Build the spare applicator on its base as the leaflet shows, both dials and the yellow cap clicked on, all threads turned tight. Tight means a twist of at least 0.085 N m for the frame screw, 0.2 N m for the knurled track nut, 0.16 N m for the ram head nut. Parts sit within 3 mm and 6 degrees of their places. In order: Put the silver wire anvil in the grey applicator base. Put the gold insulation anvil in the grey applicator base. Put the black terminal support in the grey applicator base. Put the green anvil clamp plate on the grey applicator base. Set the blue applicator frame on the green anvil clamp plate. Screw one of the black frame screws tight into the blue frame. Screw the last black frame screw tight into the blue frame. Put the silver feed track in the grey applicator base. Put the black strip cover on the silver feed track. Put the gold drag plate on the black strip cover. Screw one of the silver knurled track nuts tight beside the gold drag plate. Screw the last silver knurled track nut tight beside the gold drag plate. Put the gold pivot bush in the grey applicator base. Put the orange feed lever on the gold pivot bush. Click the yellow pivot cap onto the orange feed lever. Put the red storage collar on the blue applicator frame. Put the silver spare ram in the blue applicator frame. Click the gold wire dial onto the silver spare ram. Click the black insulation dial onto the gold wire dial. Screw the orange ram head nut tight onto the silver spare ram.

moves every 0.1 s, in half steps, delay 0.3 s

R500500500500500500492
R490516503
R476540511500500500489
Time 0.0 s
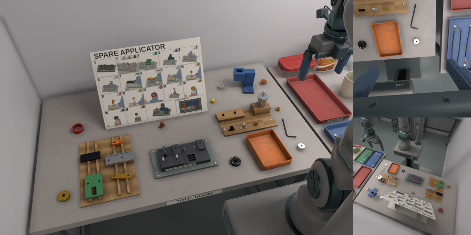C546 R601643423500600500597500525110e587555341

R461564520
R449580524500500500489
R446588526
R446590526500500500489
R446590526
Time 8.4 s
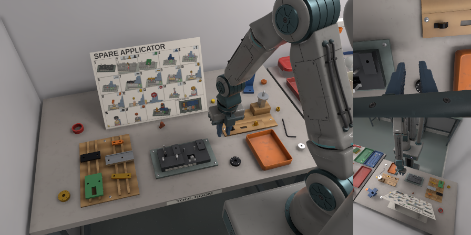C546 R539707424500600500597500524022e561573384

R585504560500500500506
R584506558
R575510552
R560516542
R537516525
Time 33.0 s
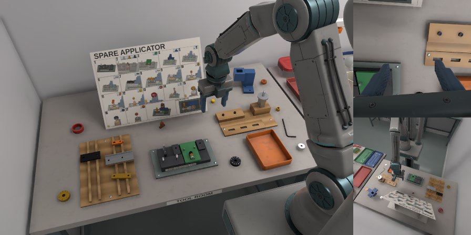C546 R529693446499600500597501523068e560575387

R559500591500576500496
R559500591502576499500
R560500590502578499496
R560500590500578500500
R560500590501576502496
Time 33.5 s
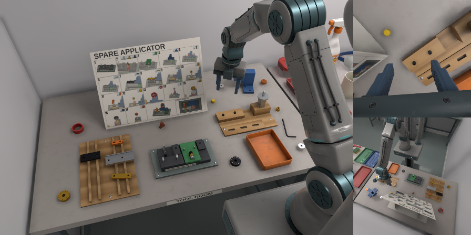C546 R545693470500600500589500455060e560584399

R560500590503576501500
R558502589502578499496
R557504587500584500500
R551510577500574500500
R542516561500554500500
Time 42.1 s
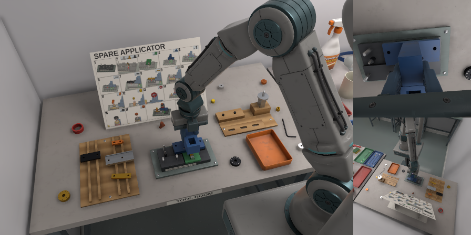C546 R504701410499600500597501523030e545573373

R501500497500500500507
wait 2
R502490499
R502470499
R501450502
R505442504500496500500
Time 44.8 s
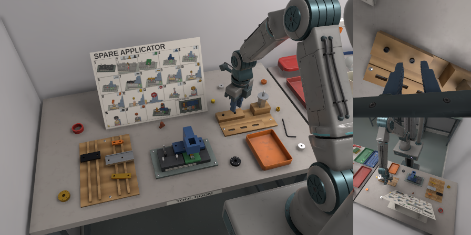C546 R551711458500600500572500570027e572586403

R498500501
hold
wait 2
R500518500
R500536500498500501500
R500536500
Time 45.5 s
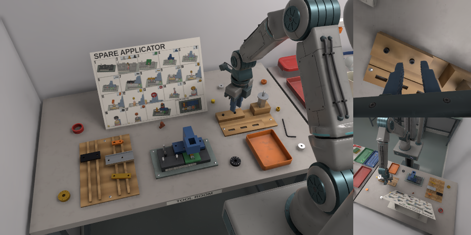C546 R551711458500600501572500570027e572586403

R502520499
R501508497
hold
hold
R500500500500500500473
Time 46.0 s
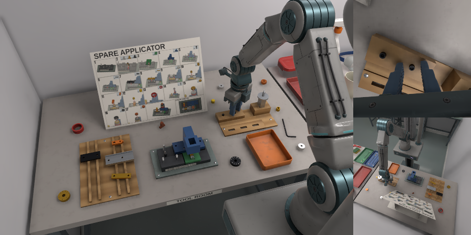C546 R551717458499600500572501570027e571589407

hold
hold
hold
hold
hold
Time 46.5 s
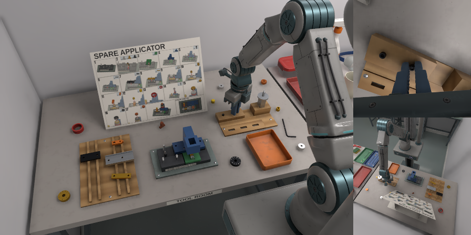C546 R551717458499600500572501570009e571590407

R500478500
R500456500
R498444497500492500500
R492448491500480500500
R478460478500452500500
R468470463500426500500
R462482457500412500500
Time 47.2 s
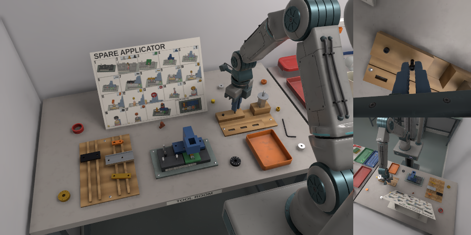C546 R551709458499600500569501572009e573584402

R462490457500408500500
R459494456500408500500
R458494455500408500500
R457494453500408500500
R456494451500408500500
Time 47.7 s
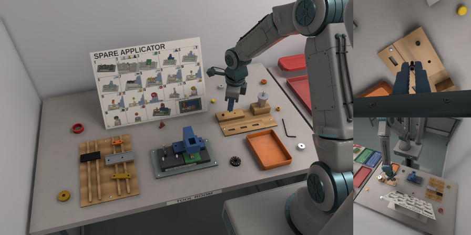C546 R542703448499600500506500600009e575579397

R456494451500408500500
R457494453500408500500
R457494453500410500500
R457494453500410500500
R457496453499408498500
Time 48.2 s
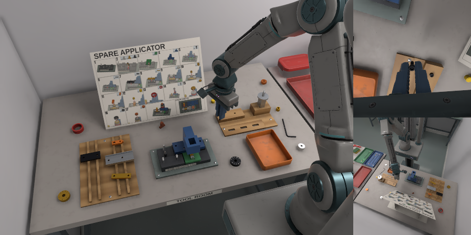C546 R531701436500600500430499572009e576578396

R459498456500408500500
R460502458498410501500
R465506458498414501500e502518520
R469514465500430500500e496518521
R475518473500450500500
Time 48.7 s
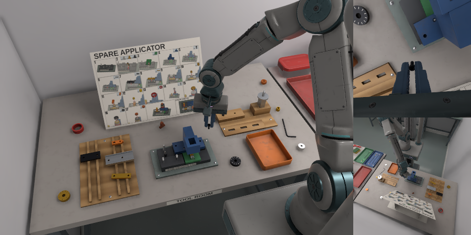C546 R520700424500600501400500497009e576579397

R487518485500474500500
R495516496
R500512500
R500504500500500500500
hold
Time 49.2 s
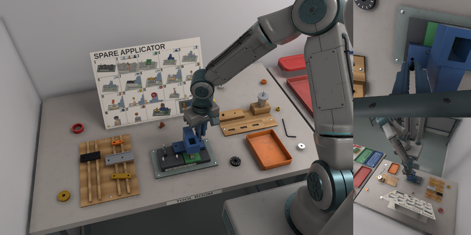C546 R513704417500600500412500452009e574583401

hold
R500502500
R500506500
R500508500
R500510500
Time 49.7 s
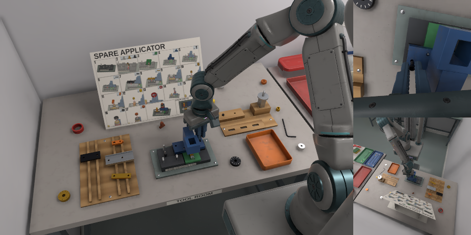C546 R513705417500600500412500452009e574583401

R502512499
R502514499
R502516499
R500516500
R500510500501500502500
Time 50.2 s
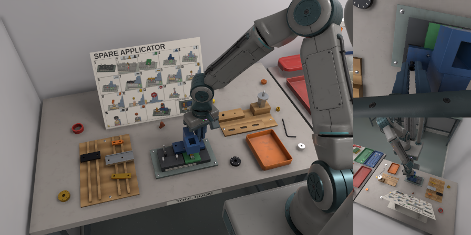C546 R513707416500600500412500452009e572584403

hold
hold
R501504502500544500500
R501504502500590500500
R501504502500614500500
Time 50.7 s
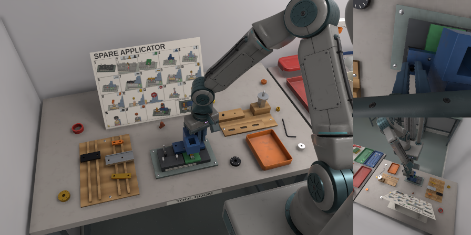C546 R514710416499600501412499452008e572585403

R501504502500616500500
R501504502500616500500
R501504502500614500500
R501504502499614498500
R503502501499616498500
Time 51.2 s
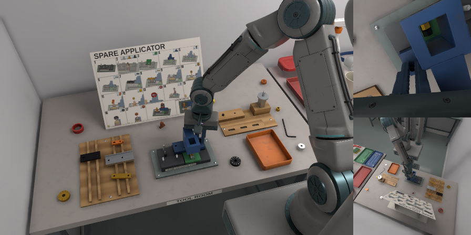C546 R513710416499600500405499531008e564581396

R503502501500616500500
R503502501500616500500
R502502499500616500500
R502502499499616498500
R502502499499614498500
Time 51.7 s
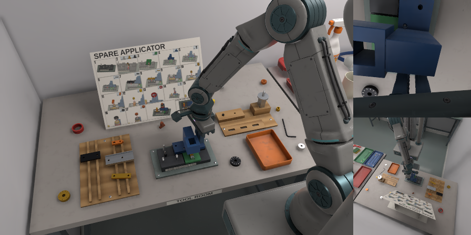C546 R513710417499600500476500597008e556578390

R502502499500614500500
R502502499500616500500
R501502497500616500500
R501502497498614501500
R501502497498614501500
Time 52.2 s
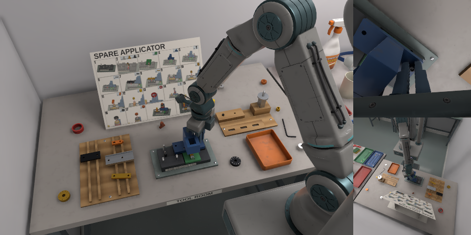C546 R513710417499600500570500571008e548577383

R501502497498616501500
R501502497500616500500
R499502498499614498500
R499502498498614501500
R499502498498614501500
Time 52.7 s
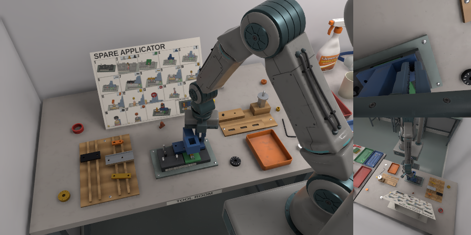C546 R514710417499600500597501476008e540577376

R499502498500614500500
R499502498500614500500
R497502499500616500500
R497502499500614500500
R497502499500606500500
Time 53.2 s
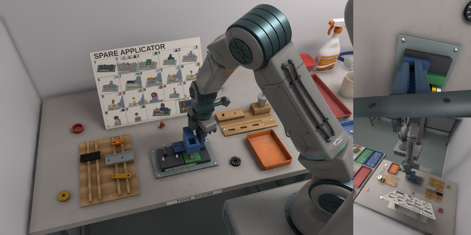C546 R514710417499600500531500405008e532579369

R498500501500568500500
R498500501501528502500
hold
hold
R498500501500500500510
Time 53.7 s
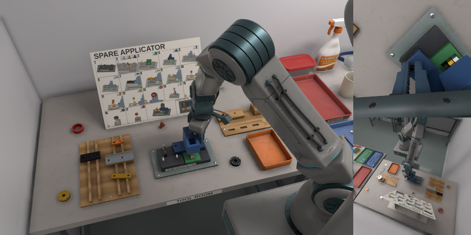C546 R514710417500600500452500412008e526582363

R498500501500500500508
R498502501500492500500
R500500500500454500500
R500500500500412500500
R500500500500390500500
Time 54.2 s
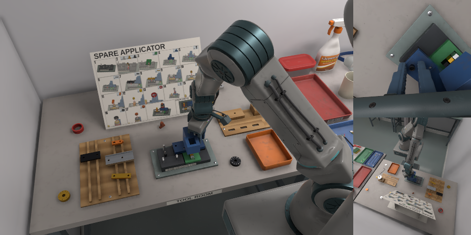C546 R514710417500600501452500412016e525582363

R500500500500386500500
R500498500500384500500
R500498500500384500500
R502500499500386500500
R500500500498386501500
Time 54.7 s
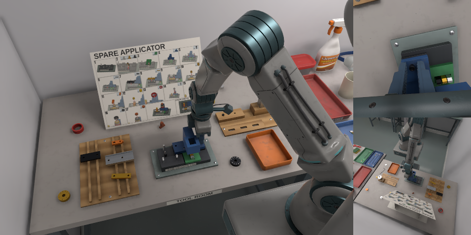C546 R514710417499600500531501405016e533579370

R500500500498386501500
R500500500500386500500
R500500500500386500500
R502500499500386500500
R502500499500386500500
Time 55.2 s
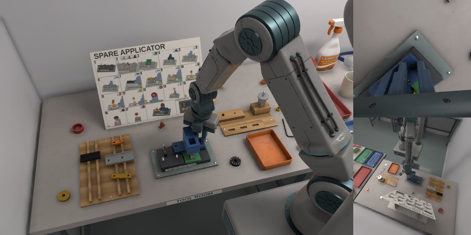C546 R514710417499600499598501479016e542577378

R502500499500384500500
R500500500500384500500
R500500500500386500500
R500500500500386500500
R500500500500386500500
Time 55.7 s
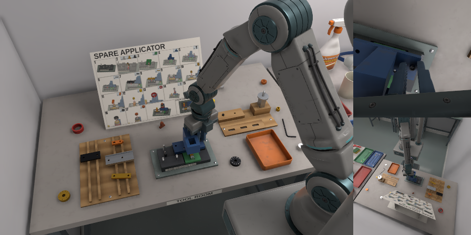C546 R514710417500600499568501573016e550577385

R500500500500386500500
R502500499500386500500
R502500499500386500500
R501500502500386500500
R501500502500386500500
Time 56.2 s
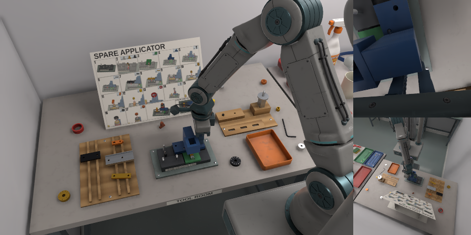C546 R513710416500600500472500596016e558579391

R500500500500386500500
R502500499500386500500
R500500500500386500500
R500500500500386500500
R500500500500386500500
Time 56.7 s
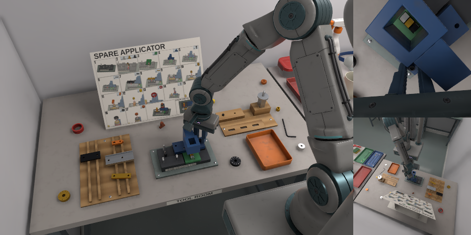C546 R514710416500600500403500526016e566582399

R500500500500384500500
R500500500500392500500
R500500500498432501500
R500500500498474501500
R500500500500496500500
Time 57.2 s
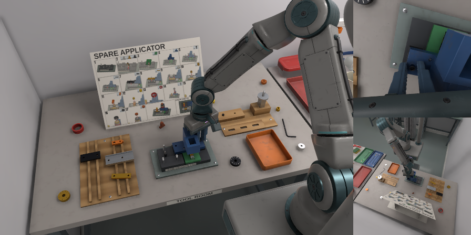C546 R513710417499600501428500430016e575588406

R500500500500500500484
hold
hold
hold
hold
